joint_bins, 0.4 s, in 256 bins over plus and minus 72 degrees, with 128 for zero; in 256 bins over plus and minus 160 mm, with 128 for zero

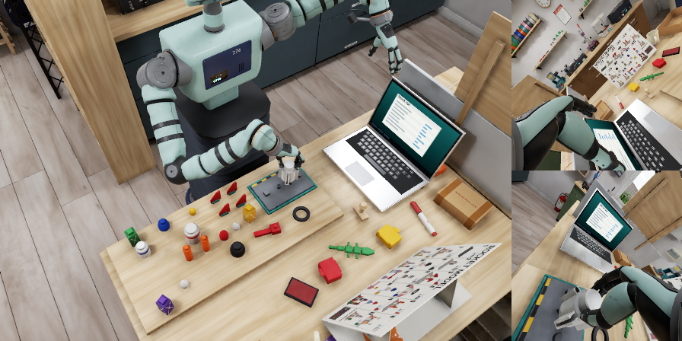R joints 48 25 -36 110 83 -100 36, 433 6 139, 1 2 -100, 47 88 2, 29, tips 13 19 104, 19 60 105, 4 60 105. L joints 96 99 -60 112 124 -97 69, 438 341 404, 0 0 -100, -100 0 0, 81, tips 13 10 103, 18 -89 104, 3 -90 105. Torso joints 316. Base. Camera 1097 -550 1254, -51 32 -80, 56 83 -2

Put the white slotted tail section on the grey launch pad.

126 126 126 126 123 131 126 43 128 123 130 127 132 129 128 129 129 128 128 128 128 128 128 128 255 128 128 128 128 128 128 128 128 128 128 128 128 128
